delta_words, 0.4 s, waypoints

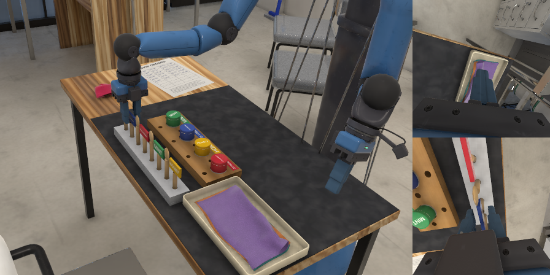R -188 689 1122, 0 100 0, -85 1 -53, 27. L 314 602 731, -30 91 -28, -68 -41 -61, 0. Base. Camera 790, 3 56 83, 100 -6 0

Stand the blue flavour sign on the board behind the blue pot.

R down 2 close 5 B500500500
